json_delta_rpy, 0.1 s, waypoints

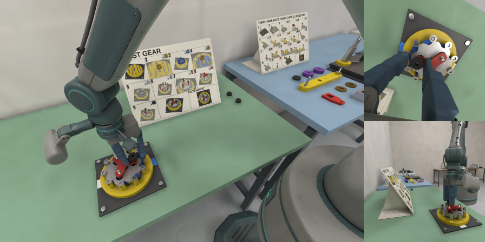R 505 324 78, 0 0 -100, 18 98 0, 36. Camera 175 368 499, 57 -45 -69, -65 -76 -4

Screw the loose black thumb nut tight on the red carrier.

{"arm": {"position": {"x": -14.6, "y": -4.8, "z": 0.1}, "rotation": {"roll": 0.0, "pitch": 0.4, "yaw": 54.5}}}
